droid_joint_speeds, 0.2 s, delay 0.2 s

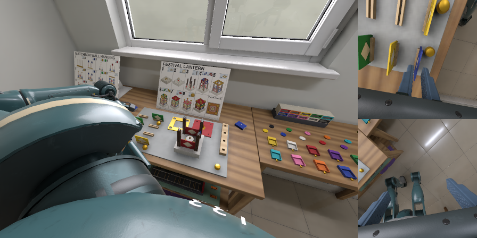R joints 144 48 -113 110 -52 97 -123, 361 -208 382, 0 0 -100, 0 -100 0, 110. L joints 88 126 -105 114 -96 75 -71, 162 566 82, 0 0 -100, -86 -51 0, 16. Torso joints 335. Base. Head 48 42. Camera 85 62 530, 49 56 -67, 75 -66 0

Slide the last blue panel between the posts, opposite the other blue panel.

[0.00, 0.00, 0.00, 0.00, 0.00, 0.00, 0.00, 0.00, 0.03, -0.04, -0.16, -0.05, -0.06, -0.12, 0.01, 0.86, 0.000, 0.000, 0.000, 0.00, 0.00, 0.00]
